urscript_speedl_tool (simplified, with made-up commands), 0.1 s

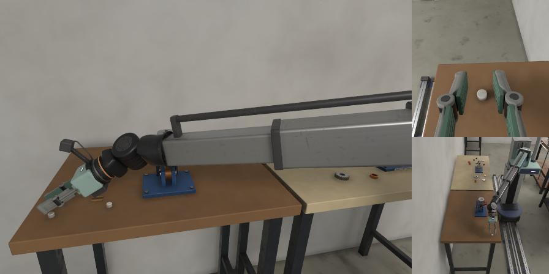R -362 355 491, -84 50 -20, -23 0 97, 31. Camera 399, 1 35 94, 100 -3 0

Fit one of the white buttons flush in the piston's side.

speedl(in_tool([-0.038, 0.002, 0.021, 0.00, 0.00, 0.00]), a=5)
rq_move(173)
